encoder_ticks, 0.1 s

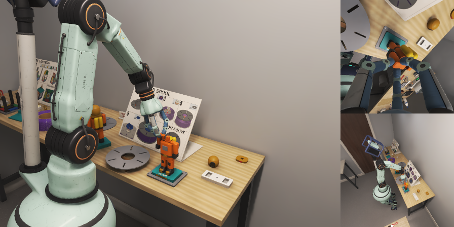R joints -14 0 130 -32 46 113, 339 -3 1033, 10 -33 -94, 22 -91 35, 17, tips 0 -16 146, 13 8 147, -15 8 147. Torso joints 285. Base. Camera -342 -753 1550, 65 65 -39, 71 -70 1
1885,2050,3529,1689,2574,3339,17,0,-16,146,13,8,147,-15,8,147,285,0,0,2048

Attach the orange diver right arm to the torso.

1894,2049,3538,1690,2557,3318,2,0,-11,144,3,4,143,-5,4,142,285,0,0,2048
